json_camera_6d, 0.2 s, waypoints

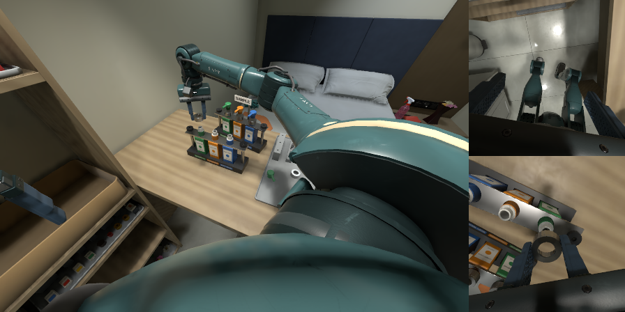R -146 -161 632, -2 71 70, -98 14 -17, 37. L -295 113 190, 0 71 71, 71 -50 50, 110. Base. Head -45 45. Camera 545, 0 -71 -71
{"right": {"position": [-0.146, -0.161, 0.632], "rotation": [0.217, 0.690, -0.691, -0.976, 0.140, -0.167], "gripper": 0.037}, "left": {"position": [-0.295, 0.113, 0.190], "rotation": [-0.708, -0.500, 0.499, 0.706, -0.501, 0.500], "gripper": 0.110}, "base": [0.000, 0.000, 0.000], "head": [-0.786, 0.784]}

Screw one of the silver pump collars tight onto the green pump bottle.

{"right": {"position": [-0.146, -0.156, 0.638], "rotation": [0.215, 0.690, -0.691, -0.976, 0.138, -0.167], "gripper": 0.033}, "left": {"position": [-0.295, 0.114, 0.191], "rotation": [-0.708, -0.500, 0.499, 0.706, -0.502, 0.500], "gripper": 0.110}, "base": [0.000, 0.000, 0.000], "head": [-0.784, 0.784]}
